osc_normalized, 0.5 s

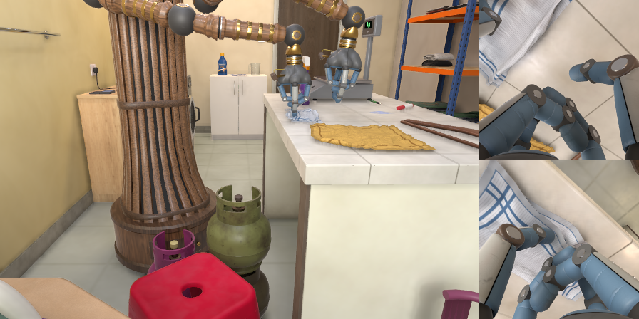R 615 405 849, 3 4 -100, -85 53 0, 27, tips 0 -22 179, -26 0 111, 0 25 178, 16 0 142. L 700 541 908, -6 -10 -99, -85 53 0, 47, tips 0 32 175, -26 0 111, 0 -35 179, 16 0 142. Camera 1688 -355 1072, -86 41 -31, 44 90 0

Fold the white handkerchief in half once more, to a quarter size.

[-0.002, 0.004, -0.001, 0.000, 0.000, 0.001, 1.00, 0.000, 0.118, -0.051, 0.000, 0.000, 0.000, 0.000, -0.062, -0.008, 0.000, 0.000, 0.000, -0.003, 0.004, 0.000, 0.000, 0.000, 0.001, 0.51, 0.000, 0.000, 0.000, 0.000, 0.000, 0.000, 0.000, 0.000, 0.000, 0.000, 0.000, 0.000]
